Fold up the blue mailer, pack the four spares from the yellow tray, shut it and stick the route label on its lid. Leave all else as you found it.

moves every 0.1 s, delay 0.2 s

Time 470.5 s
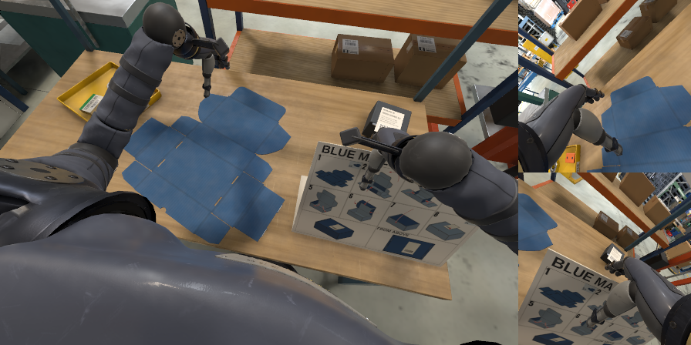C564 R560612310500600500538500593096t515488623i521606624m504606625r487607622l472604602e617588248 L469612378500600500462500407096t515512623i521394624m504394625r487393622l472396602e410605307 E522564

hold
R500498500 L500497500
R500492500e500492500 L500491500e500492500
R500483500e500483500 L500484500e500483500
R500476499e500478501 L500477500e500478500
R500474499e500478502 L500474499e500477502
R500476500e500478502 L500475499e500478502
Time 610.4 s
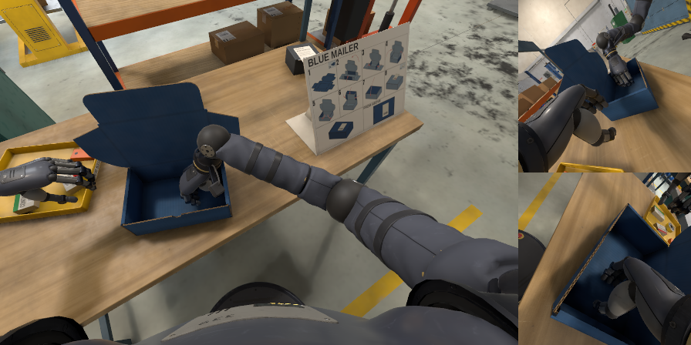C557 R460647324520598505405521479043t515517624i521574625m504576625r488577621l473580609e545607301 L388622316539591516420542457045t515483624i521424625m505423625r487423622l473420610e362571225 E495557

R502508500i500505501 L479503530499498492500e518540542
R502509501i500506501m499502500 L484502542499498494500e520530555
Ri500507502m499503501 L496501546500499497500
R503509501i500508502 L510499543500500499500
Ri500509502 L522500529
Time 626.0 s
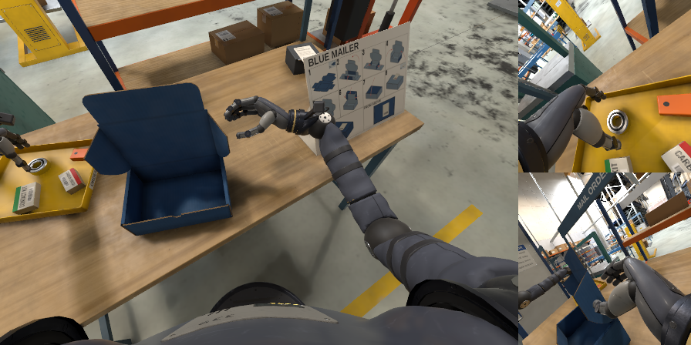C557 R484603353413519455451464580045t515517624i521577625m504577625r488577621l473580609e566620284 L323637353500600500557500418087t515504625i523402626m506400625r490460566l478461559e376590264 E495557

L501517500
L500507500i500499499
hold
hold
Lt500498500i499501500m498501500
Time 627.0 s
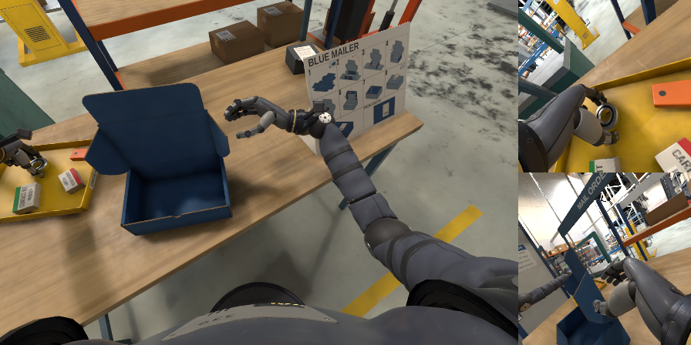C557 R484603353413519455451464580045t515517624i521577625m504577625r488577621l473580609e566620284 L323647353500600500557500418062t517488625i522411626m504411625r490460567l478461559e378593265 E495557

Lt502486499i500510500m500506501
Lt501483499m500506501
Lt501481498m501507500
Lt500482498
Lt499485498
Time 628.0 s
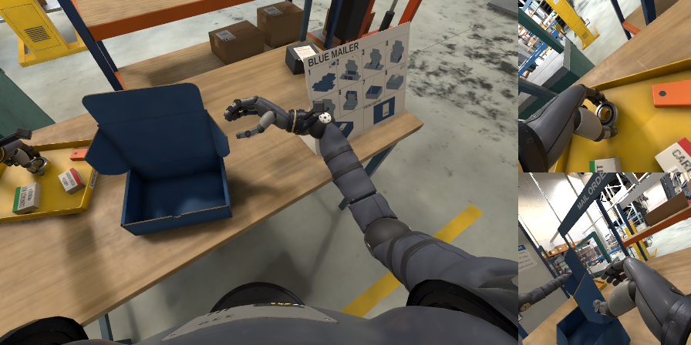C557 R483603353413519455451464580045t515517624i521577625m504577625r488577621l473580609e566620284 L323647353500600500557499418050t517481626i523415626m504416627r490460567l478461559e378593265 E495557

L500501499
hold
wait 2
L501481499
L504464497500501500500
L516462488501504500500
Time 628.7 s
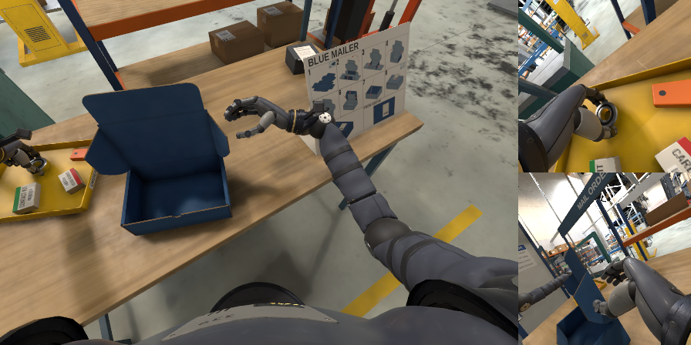C557 R483603353413519455451464580045t515517624i521577625m504577625r488577621l473580609e566620284 L323647352501600499557499418050t517482626i523415626m504416627r490460567l478461559e378593265 E495557

L532473477501507499500
L542483470501509499500
L545488469501510499500
L546491469501511499500
L546491470502512498500
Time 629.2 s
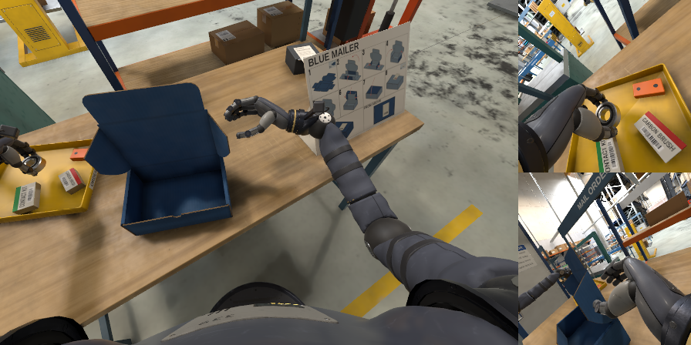C557 R484603353413519455451464579045t515517624i521577625m504577625r488577621l473580609e567620284 L338633342501600501548500412050t517482626i522416626m504417627r490460567l478461559e372593247 E495557

L546491470502513498500
L546491470502514499500e506505462
L546493469503515499500e510507464
L545494469503516499500
L545494469502517500500
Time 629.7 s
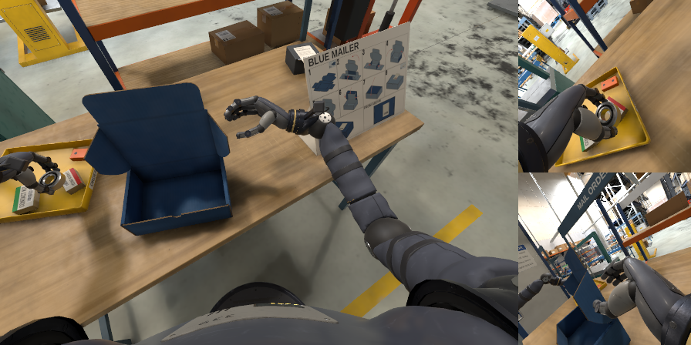C557 R484603353413519455451464580045t515517624i521577625m504577625r488577621l473580609e567620284 L362628326502600504525503403050t517482626i522416626m504417627r490460567l478461559e372594224 E495557

L546495470502518500500
L548495472502518500500
L549494476501518501500
L551493484500519501500
L553492493499519501500
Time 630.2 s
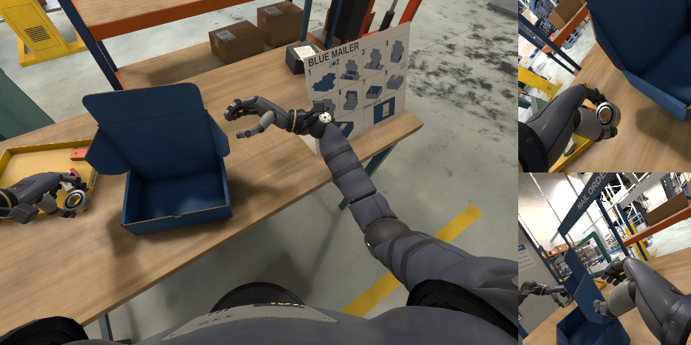C557 R484603353413519455451464579045t515517624i521577625m504577625r488577621l473580609e567620284 L387626310503600507494507400051t517482626i522416626m504417627r490460567l478461559e379596206 E495557

L554492504498518502500
L553493512497516502500
L549498518497515501500e481492550
L542505520497513501500e491502550
L526521514498508501500e502511529
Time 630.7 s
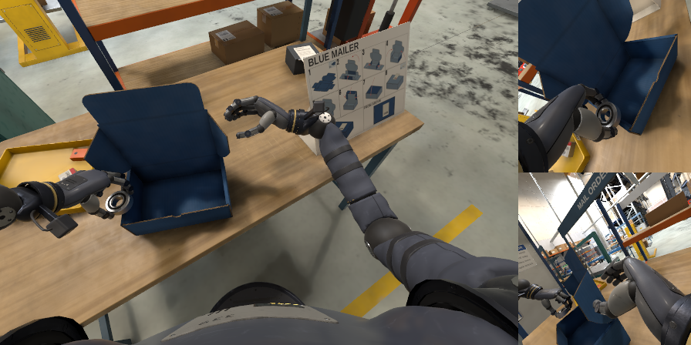C557 R483603353413519455451464580045t515517624i521577625m504577625r488577621l473580609e567620284 L416623309501600503461503408050t517482626i522416626m504417627r490460567l478461559e373593213 E495557

L511535507
L503541502
L501539500
L500532500
L500523500
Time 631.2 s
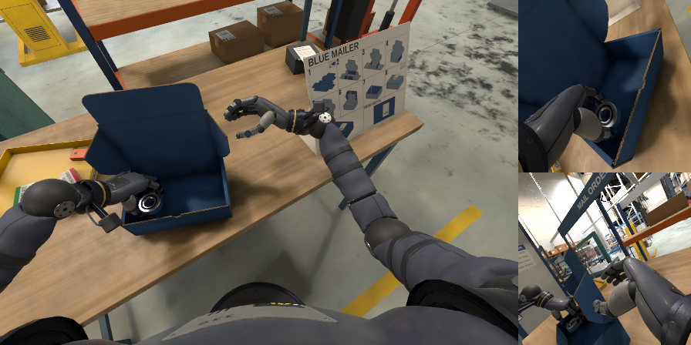C557 R484603353413519455451464580045t515517624i521577625m504577625r488577621l473580609e567620284 L425639314500600500452500412050t517482626i522416626m504417627r490460567l478461559e374598225 E495557

L500511500
hold
hold
hold
L501500500t499495499i499507500m500505500
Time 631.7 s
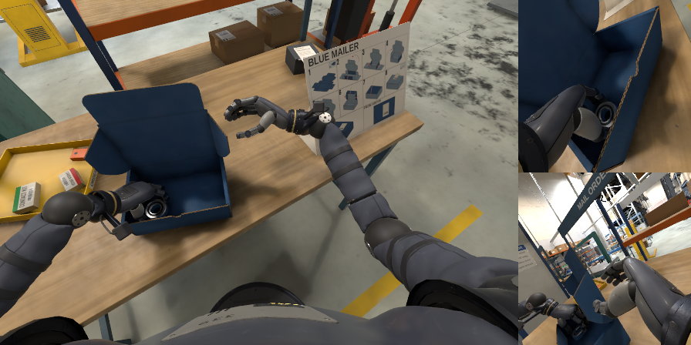C557 R484603353413519455451464580045t515517624i521577625m504577625r488577621l473580609e566620284 L425647314500600500452500412050t517482626i522416626m504417627r490460567l478461559e377601222 E495557

Lt500498500i500502500m500502500
L500500500t500501500i500499500m500499500
Lt501501500i500497500m500497500
Lt500502500i500496500m500496500
Lt500503500i500495500m500495500
Lt498512498i501497499m503497498r500500499
Lt499505499i501501500m503502498
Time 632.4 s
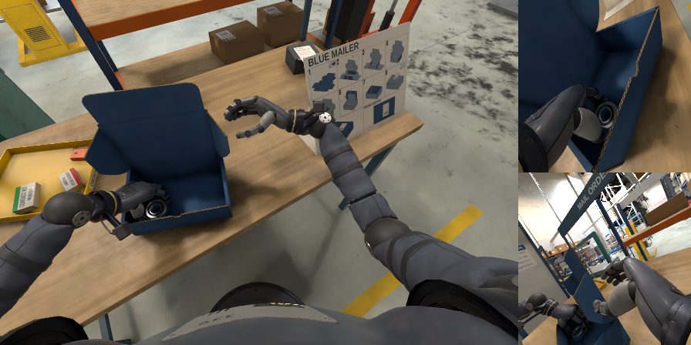C557 R483603353413519455451464580045t515517624i521577625m504577625r488577621l473580609e566620284 L425647314500600500452500412057t517485626i522413626m504414627r490460567l478461559e377601222 E495557

Lt499508498i501500499m502500498
Lt500498500i500502500m500502500
L500497500t499502499i500500499m500498500
L500481500
L500463500i500499500
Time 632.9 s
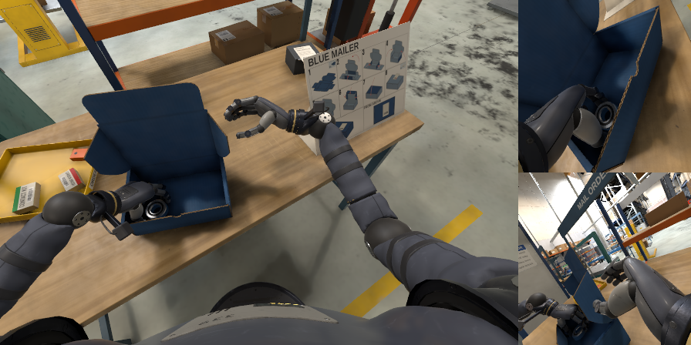C557 R483603353413519455451464580045t515517624i521577625m504577625r488577621l473580609e566620284 L425647314500600500452500412065t515493625i523412625m506413625r490460566l478461559e377601222 E495557

L500455500
L497456498500501500500e488483507
L482467490501503500500e486475489
L467480483502504500500e488471469
L456492481502506500500e497480462
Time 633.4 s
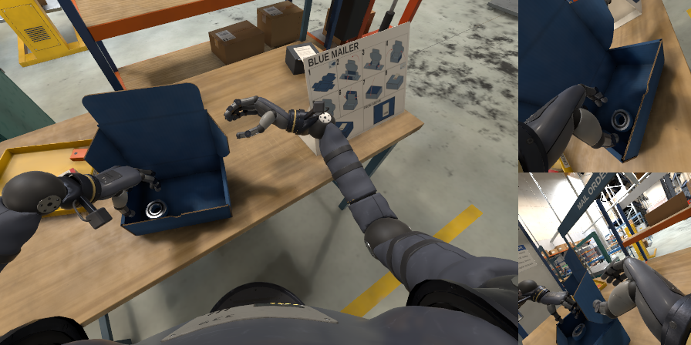C557 R483603353413519455451464580045t515517624i521577625m504577625r488577621l473580609e566620284 L424627313500600501451501413068t515495624i523411625m506412625r490460566l478461559e372595225 E495557

L449500485501507500500e505492467
L446505496501507500500e503495483
L446506508500508501500e496493502
L448505518499508501500
L451503526498507501500
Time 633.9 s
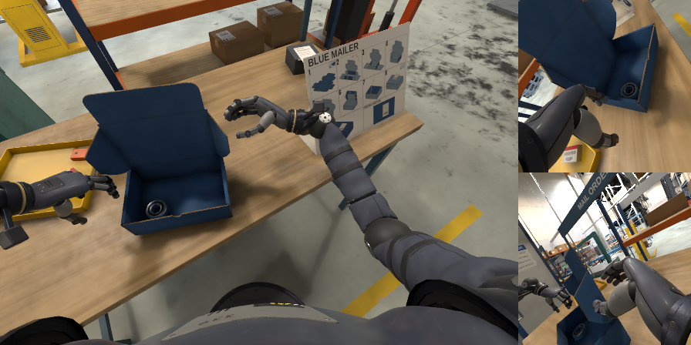C557 R483603353413519455451464579045t515517624i521577625m504577625r488577621l473580609e566620284 L398625308501600504441503419068t515495624i523411625m506412625r490460566l478461559e370586210 E495557

L455501530498506501500
L458499531498505501500e486478539
L460498529499503500500e492487537
L462499528500502500500e501506536
L464501529e511526542
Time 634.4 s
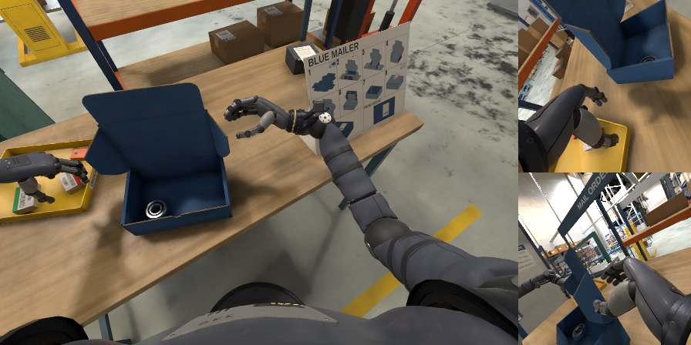C557 R483603353413519455451464580045t515517624i521577625m504577625r488577621l473580609e566620284 L373626322500600500432500427068t515495624i523411625m506412625r490460566l478461559e363577226 E495557

L463503534500501501500e515525552
L469503532500502501500
L484500518500501501500
L496499505
hold
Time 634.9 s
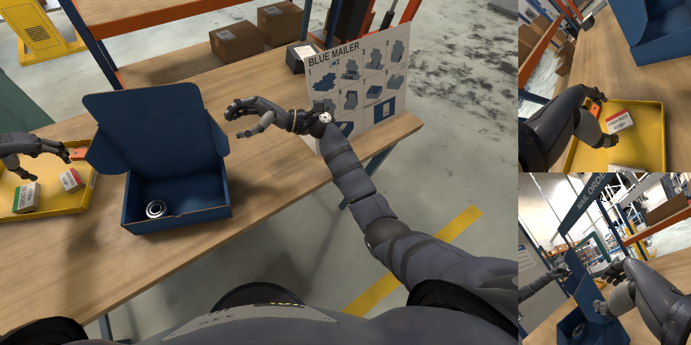C557 R484603353413519455451464580045t515517624i521577625m504577625r488577621l473580609e567620284 L355627338501600500430501429068t515495624i523411625m506412625r490460566l478461559e368584251 E495557

hold
R500500500
hold
L500500501
hold
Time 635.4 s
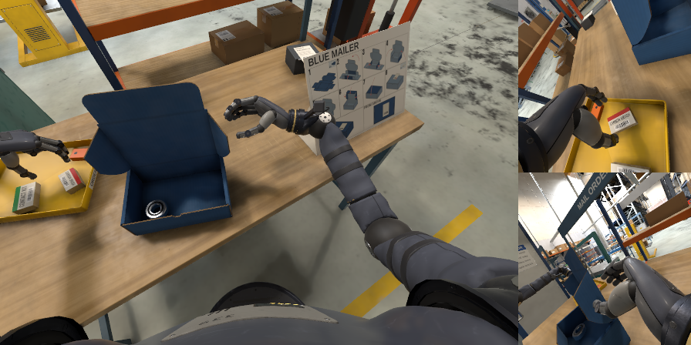C557 R484603353413519455451464580045t515517624i521577625m504577625r488577621l473580609e567620284 L355627338500600500430500429068t515495624i523411625m506412625r490460566l478461559e368584253 E495557

hold
hold
L500517501500503500500t500501500m500499500
L499534501500505500500
L499537501500504500500
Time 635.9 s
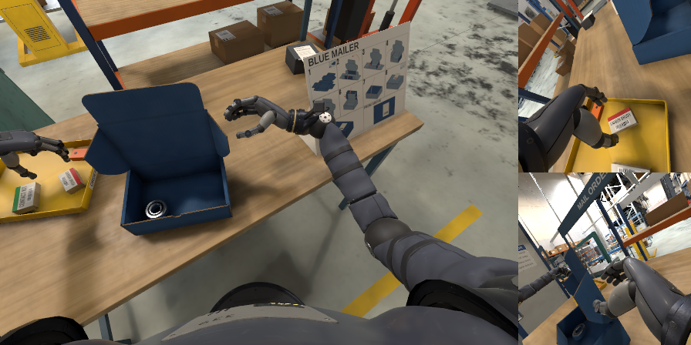C557 R484603353413519455451464580045t515517624i521577625m504577625r488577621l473580609e567620284 L355628339500600500430500429068t515495624i523411625m506412625r490460566l478461559e368584253 E495557

L499530500500502500500
L500525500500501500500
L500521500
L500512500
L500504500
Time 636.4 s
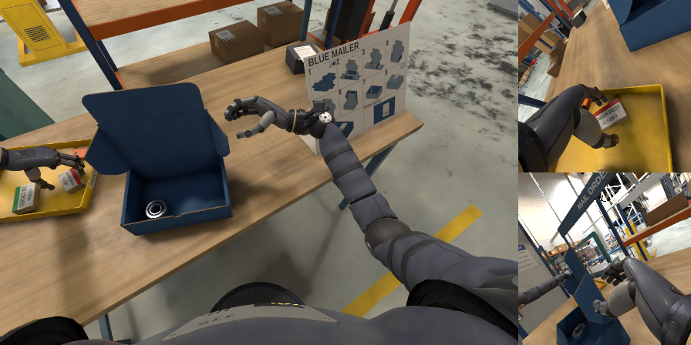C557 R484603353413519455451464580045t515517624i521577625m504577625r488577621l473580609e567620284 L354645339501600500426500433069t515495624i523411625m506411625r490460566l478461559e373589258 E495557

hold
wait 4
L500499499
hold
hold
hold
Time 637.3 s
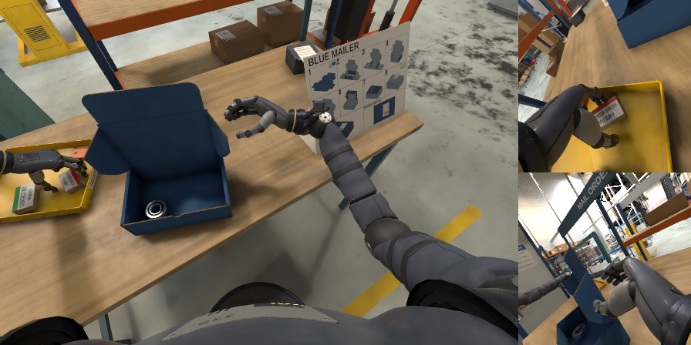C557 R484603353413519455451464580045t515517624i521577625m504577625r488577621l473580609e567620284 L354647339500600500426500433069t515495624i523411625m506411625r490460566l478461559e374590259 E495557

Lt502486500i498507500m498505500
Lt502487501i499503501m497503502
Lt502487501i500503501m497503502
Lt501489500i500503501m499503501
Lt501488500i500505501m500505501
Lt501488499i500505500m500505500
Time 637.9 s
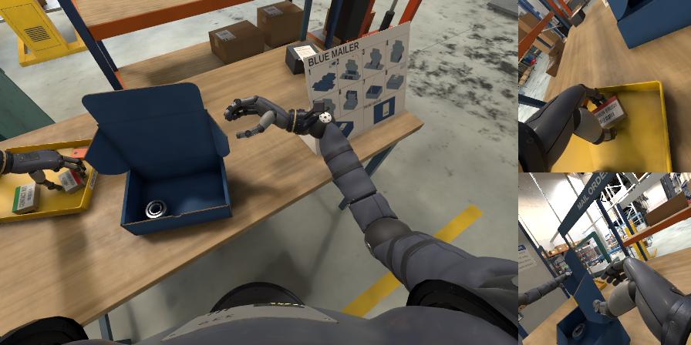C557 R484603353413519455451464580045t515517624i521577625m504577625r488577621l473580609e567620284 L354647339500600500426500433052t517482625i523415626m503414627r490460566l478461559e373590259 E495557

Lt502489499i500506500m500505500
Lt501487498i500507500m500506500
Lt501487498
Lt499487498m500505500
Lt499487497
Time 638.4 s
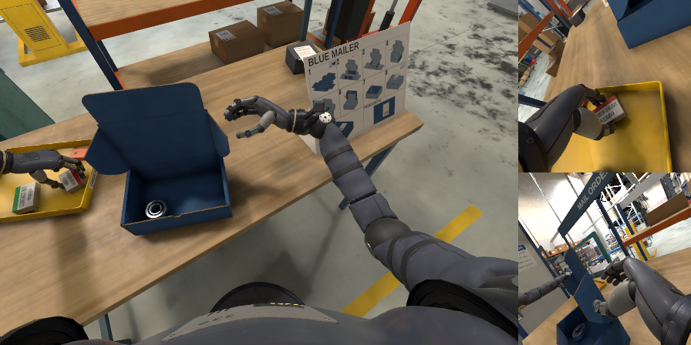C557 R484603353413519455451464580045t515517624i521577625m504577625r488577621l473580609e567620284 L354647339500600500426500433040t518473625i523418627m503418628r490460566l478461559e373590259 E495557

Lt498486497
Lt498486497
hold
hold
L500501500
hold
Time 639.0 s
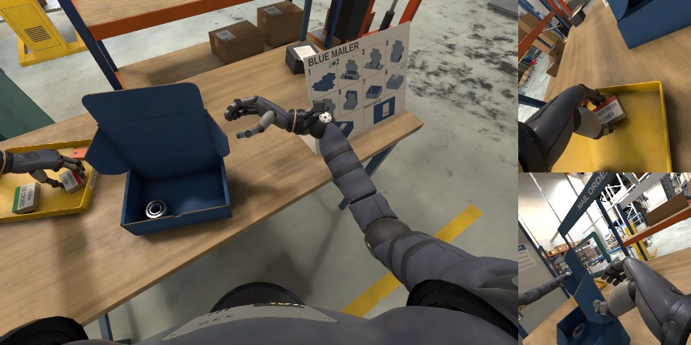C557 R484603353413519455451464580045t515517624i521577625m504577625r488577621l473580609e566620284 L354647339500600500426500433040t516473626i523418627m503417628r490460566l478461559e373590259 E495557

hold
L501483499
L504466497499501500500
L514462490497501498500
L526469481494502495500
L534477475493503494500
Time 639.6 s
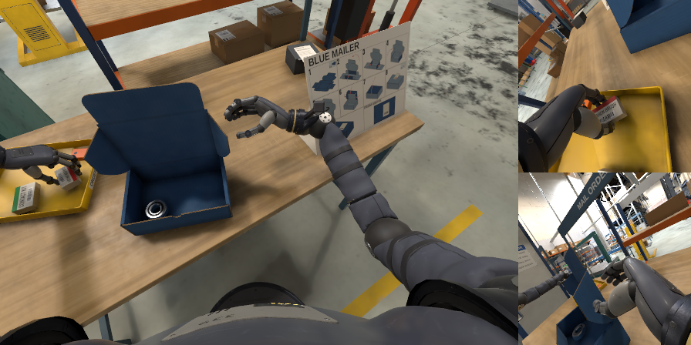C557 R484603353413519455451464580045t515517624i521577625m504577625r488577621l473580609e567620284 L355640338500600499425500433040t516472626i523418627m503417628r490460566l478461559e372588256 E495557

L537483472492504493500e491492475
L539487470491504493500
L539489469491504493500
L539491468491503493500
L539492467492502494500
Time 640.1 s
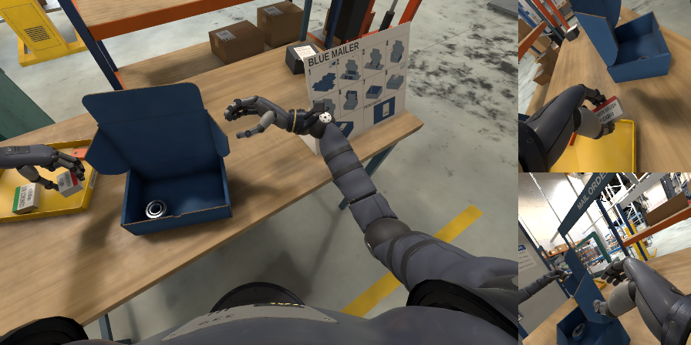C557 R484603353413519455451464580045t515517624i521577625m504577625r488577621l473580609e567620284 L373628324509599486422498438040t516472626i523418627m503417628r490460566l478461559e367584243 E495557

L539493468494501495500
L541493469496500496500
L544493473498498498500
L546494480501496501500
L548495494504493504500
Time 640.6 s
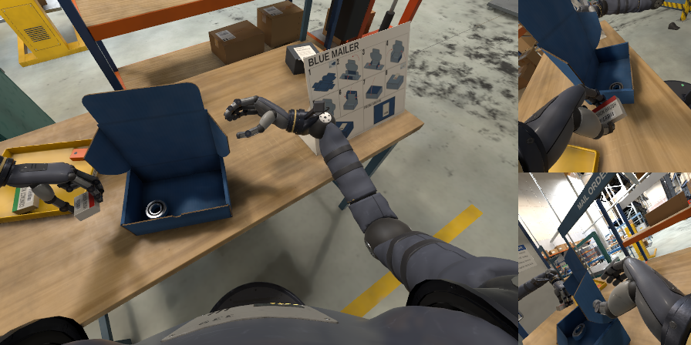C557 R484603353413519455451464580045t515517624i521577625m504577625r488577621l473580609e567620284 L394624307517595474420498441040t515472626i523418627m503417628r490460566l478461559e364579229 E495557

L549495509507491506500
L545497522509491507500e499502518
L540499531509491507500e503513530
L536500537509491507500e512531538
L534501540509492507500
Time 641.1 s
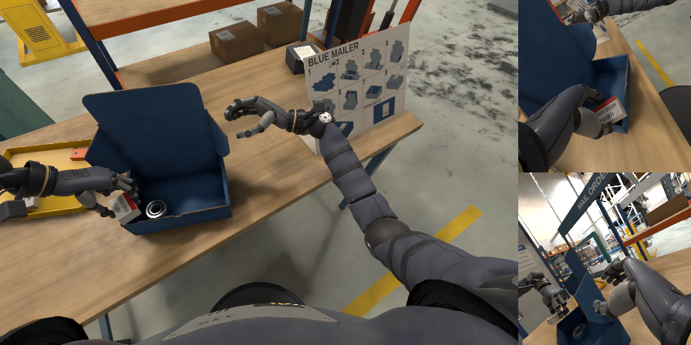C557 R484603353413519455451464579045t515517624i521577625m504577625r488577621l473580609e566620284 L419621306511598484428497431040t515472626i523418627m503417628r490460566l478461559e364578227 E495557

L530507538508494506500
L525515532506495505500
L515528519
L505538507502499501500
L499541501
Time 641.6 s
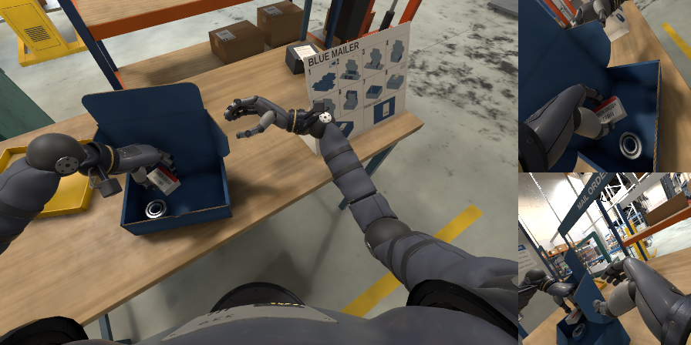C557 R483603353413519455451464580045t515517624i521577625m504577625r488577621l473580609e566620284 L436625326501600498438499422040t515472626i523418627m503417628r490460566l478461559e374596246 E495557

L499538499
L500530500
L500521500
L500511500
hold
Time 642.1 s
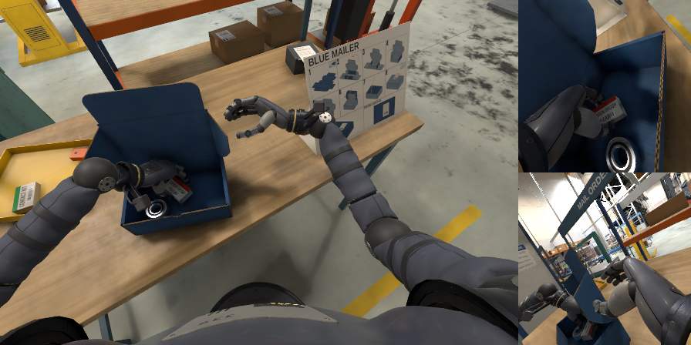C557 R484603353413519455451464580045t515517624i521577625m504577625r488577621l473580609e567620284 L438644328500600500439500421040t515472626i523418627m503417628r490460566l478461559e379603243 E495557

hold
hold
L501501501t499496499i500505500m500505500
L501501502t500499500i500502500m500502500
L501501502t500501500i500499500m500499500
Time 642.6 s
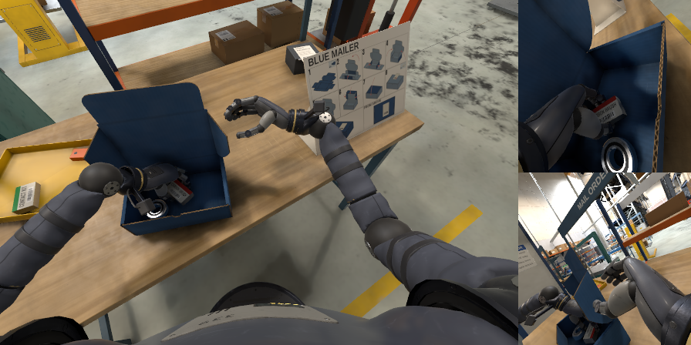C557 R484603353413519455451464580045t515517624i521577625m504577625r488577621l473580609e566620284 L438647328500600500439500421040t515473626i523418627m503417628r490460566l478461559e379604243 E495557

L502497502t500501500i500497500m500497500
L502482502t500501500i500495501m500495500
L501464502t500503500i500495501m500495500
L499454500t500513498i500490499m501497498
L497455497t500514498i501491498m502502498
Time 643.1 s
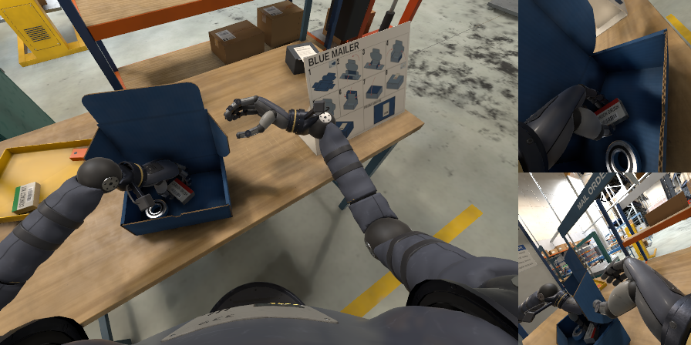C557 R484603353413519455451464580045t515517624i521577625m504577625r488577621l473580609e567620284 L439642329500600500439500421047t515476626i523414628m503414628r490460566l478461559e379603244 E495557

L487465485500498496500i501494498m503504498
L476476474501497493500t500504500i501499499
L475487473501498493500t500501500i500503499m501502499
L479495478501498493500i500504499e480461465
L482499482501498494500i500505500
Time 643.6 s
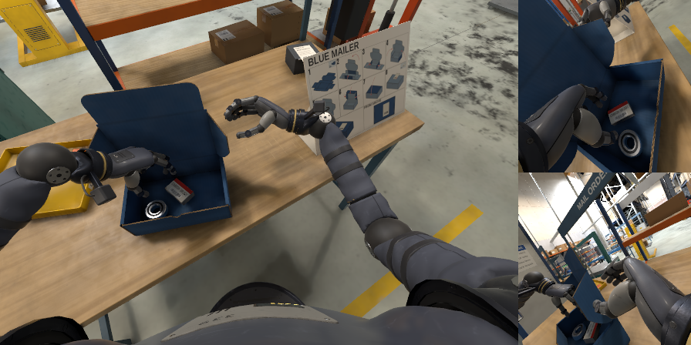C557 R484603353413519455451464580045t515517624i521577625m504577625r488577621l473580609e566620284 L432623321506600502441505419064t515490624i524406626m506416626r490460566l478461559e370592240 E495557

L483499484501498495500i500505500e490469469
L479499483501498494500i500506500e502493464
L472500481501498492500i500506500e515519456
L466501480502497492500
L459501485502495491500
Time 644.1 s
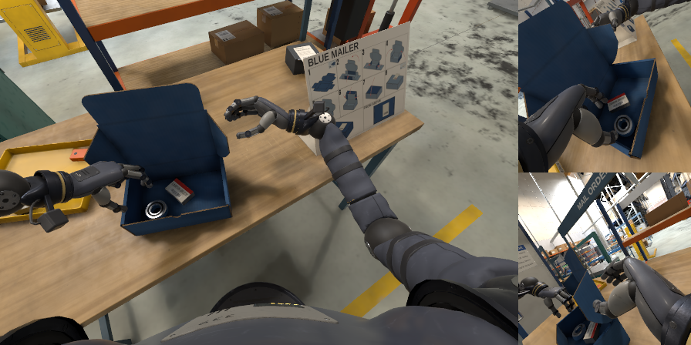C557 R484603353413519455451464580045t515517624i521577625m504577625r488577621l473580609e566620284 L421622312518598505445514418059t515490624i524414625m506417625r490460566l478461559e364577221 E495557

L451501492501493490500
L448501505500491492500
L451502520499489496500
L456502532498488500500
L462502538497488503500e481482531
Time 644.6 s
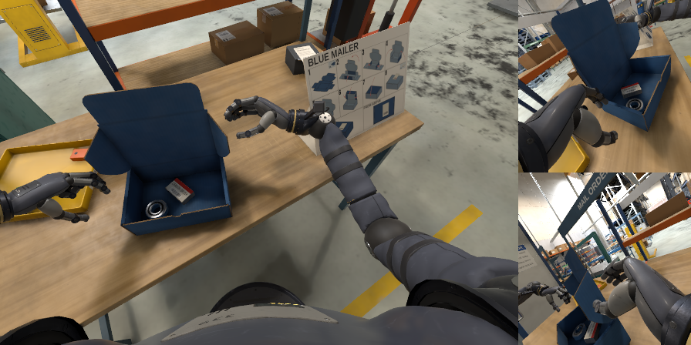C557 R484603353413519455451464580045t515517624i521577625m504577625r488577621l473580609e566620284 L397622309533594511459524412058t515490624i524417626m506417625r490460566l478461559e373588205 E495557

L466502542496488505500
L468503543495488507500
L471504541495489508500
L474503536496490508500
L476503533496491508500e503512534
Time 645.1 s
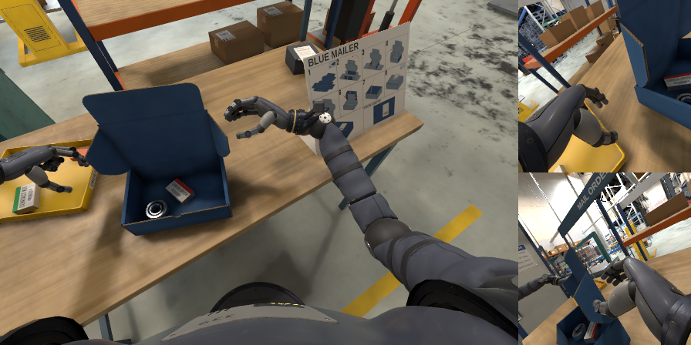C557 R484603353413519455451464580045t515517624i521577625m504577625r488577621l473580609e567620284 L377624331524597510478515404058t515490624i524417626m506417625r490460566l478461559e364579222 E495557

L476504537495491509500e512530540
L475506543495490509500
L474506548495489510500
L475505548495489510500
L484502533496493507500
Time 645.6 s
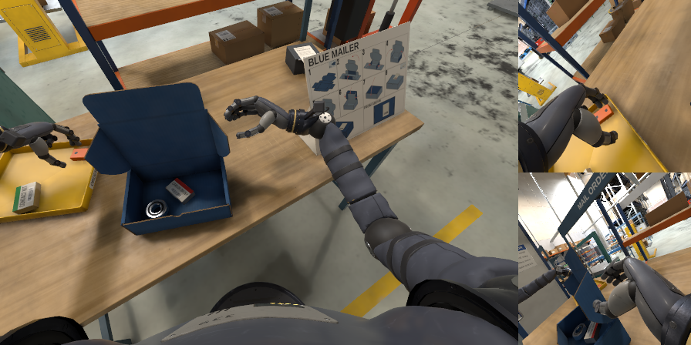C557 R484603353413519455451464580045t515517624i521577625m504577625r488577621l473580609e567620284 L363626351508600504494504400058t515490624i524417626m506417625r490460566l478461559e367584244 E495557

L495500513
hold
hold
hold
hold
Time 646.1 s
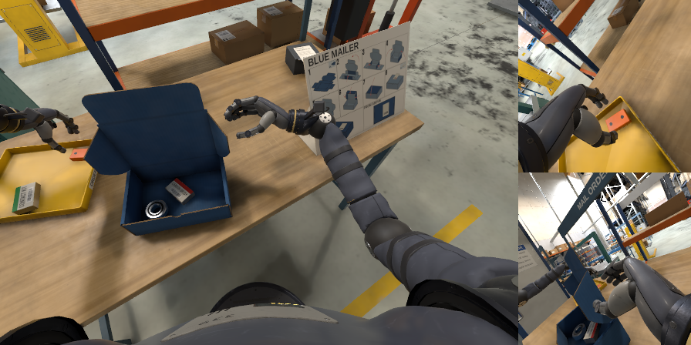C557 R484603353413519455451464580045t515517624i521577625m504577625r488577621l473580609e567620284 L357627362500600499503499400058t515490624i524417626m506417625r490460566l478461559e372586261 E495557

hold
L500499501
hold
hold
hold
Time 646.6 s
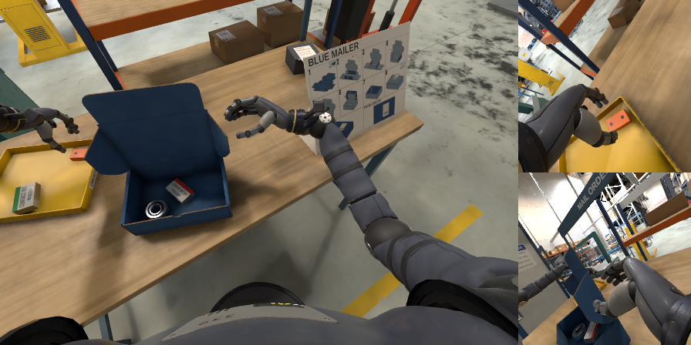C557 R484603353413519455451464580045t515517624i521577625m504577625r488577621l473580609e567620284 L357627363500600500503500400058t515490624i524417626m506417625r490460566l478461559e372586261 E495557

L500517501500497500500t500505500i500495500m500495500
L499534501500495500500
L499537501500495500500
L498530501
L499526500
L500522499
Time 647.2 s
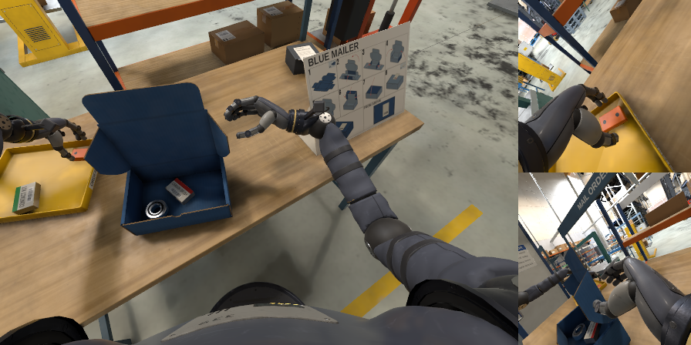C557 R484603353413519455451464580045t515517624i521577625m504577625r488577621l473580609e567620284 L356638363500600500508500400066t515494624i524412626m506412625r490460566l478461559e375590262 E495557

L501513500
hold
hold
Lm501499501
L500508499
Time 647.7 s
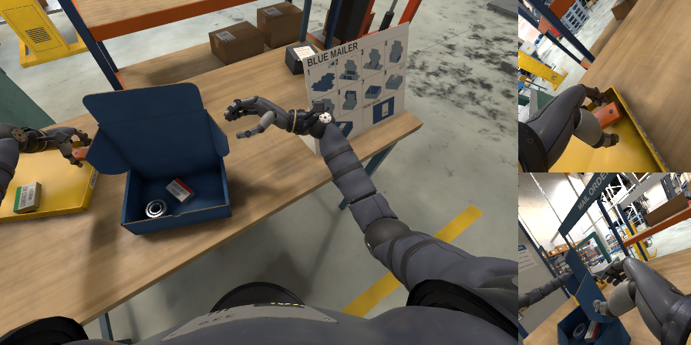C557 R483603353413519455451464579045t515517624i521577625m504577625r488577621l473580609e566620285 L355645364500600502509502400067t515494624i524412626m506412625r490460566l478461559e376593263 E495557

L501506498
L501504497
L501504496497500499500
L501505494
L501506493
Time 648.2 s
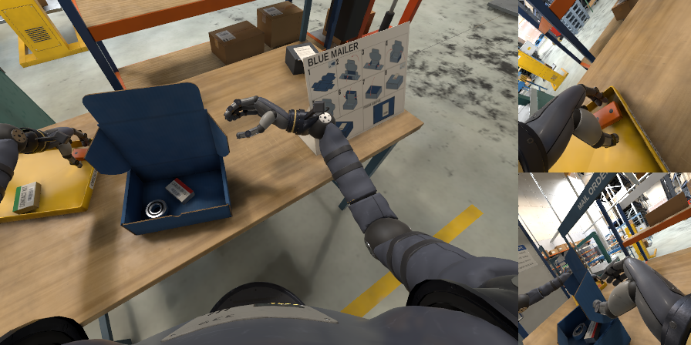C557 R483603353413519455451464580045t515517624i521577625m504577625r488577621l473580609e566620284 L356645363500600502509502400068t515495624i524412626m506410625r490460566l478461559e376593261 E495557

L501503495
Lm500501500
hold
L500499499
hold
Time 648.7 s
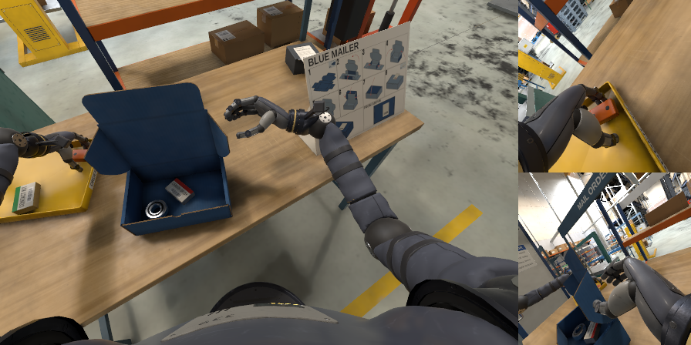C557 R484603353413519455451464580045t515517624i521577625m504577625r488577621l473580609e567620284 L356647360500600500509500400068t515495624i524412626m507411626r490460566l478461559e376593259 E495557

Lt501496500i497504500m497504500
L500500500t502486500i498507500m497506500
Lt500488501i499504501m497504501
Lt500488500i501503501m499503501
Lt500489500i500504501m500504501
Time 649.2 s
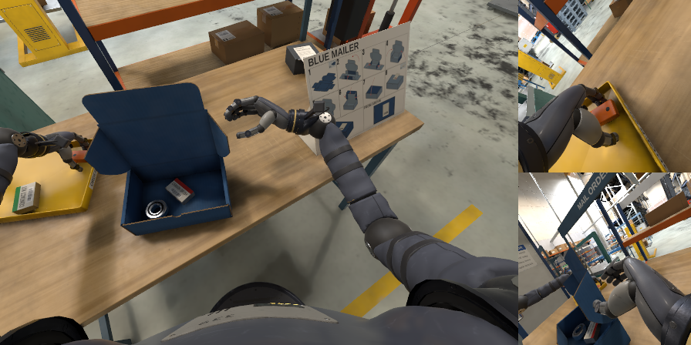C557 R484603353413519455451464580045t515517624i521577625m504577625r488577621l473580609e567620284 L356647360500600500509500400060t516490624i522415626m504415626r490460566l478461559e375593259 E495557

Lt501489499i500505500m500505500
Lt501490500i500506500
Lt502491500i500506500m500505500
Lt501490499
Lt500487498
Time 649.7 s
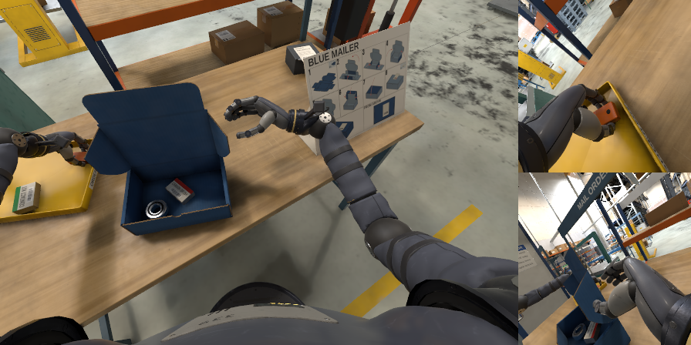C557 R484603353413519455451464580045t515517624i521577625m504577625r488577621l473580609e567620284 L356647360500600500509500400038t517474625i522421627m503420627r490460566l478461559e376593259 E495557

Lt499487497
Lt498486497i500506499
Lm500504500
hold
hold
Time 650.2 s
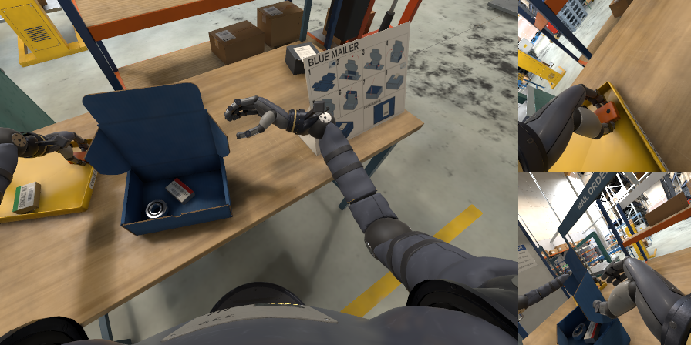C557 R484603353413519455451464580045t515517624i521577625m504577625r488577621l473580609e566620284 L356647360500600500509500400036t516471625i522421627m503420627r490460566l478461559e375593259 E495557

hold
L501482498
L502465494501500499500
L507465479504501497500
L514477463506502495500
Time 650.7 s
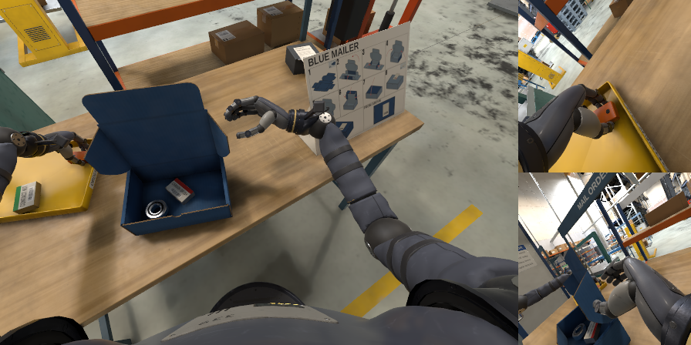C557 R484603353413519455451464580045t515517624i521577625m504577625r488577621l473580609e567620284 L357644359500600500509500400036t515471625i522421627m503419628r490460566l478461559e375592258 E495557

L516484460506503494500e480476448
L515488464506503493500e481466454
L514489468507502493500e485464459
L515488472506502493500e490468466
L516486476506503493500e497484471
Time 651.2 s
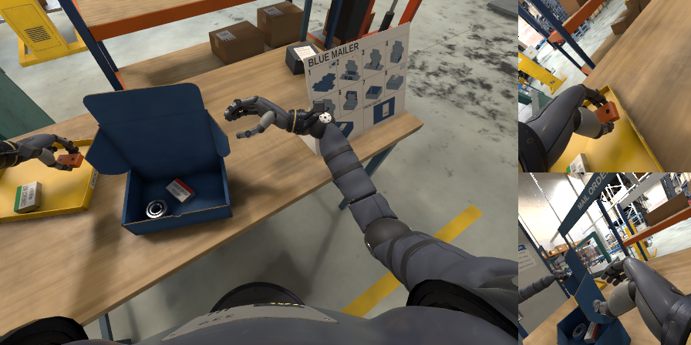C557 R484603353413519455451464579045t515517624i521577625m504577625r488577621l473580609e567620284 L363632344509599509506509401036t515470625i522420627m503419628r490460566l478461559e364580236 E495557

L515486478506503494500e506508471
L516487475505502494500e514526466
L522487466505501494500
L529489460505501496500
L533493458503501497500
